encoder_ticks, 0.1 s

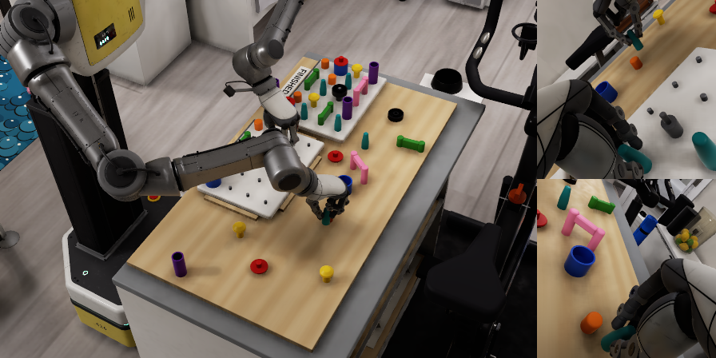R joints 52 27 -48 75 60 -57 -8, 759 -75 902, 1 0 -100, 61 79 1, 10, tips 16 34 134, 25 59 135, 7 60 135, -11 46 60. L joints 66 49 -84 116 -151 63 -99, 542 90 891, 6 -2 -100, -96 28 -6, 11, tips 16 -33 134, 27 -60 136, 6 -60 135, -11 -47 60. Torso joints 804. Base. Camera 1244 -1077 2190, -37 58 -72, 86 50 -5
2640,2359,1507,2906,2727,1398,1958,10,16,34,134,25,59,135,7,60,135,-11,46,60,2794,2610,1095,3368,330,2767,924,11,16,-33,134,27,-60,136,6,-60,135,-11,-47,60,804,0,0,2048

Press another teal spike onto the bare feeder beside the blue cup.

2579,2411,1512,3076,2675,1359,2043,0,16,47,131,24,53,133,7,53,132,-11,46,60,2809,2619,1102,3379,350,2774,920,13,16,-32,134,27,-62,136,6,-63,135,-11,-47,60,805,0,0,2048
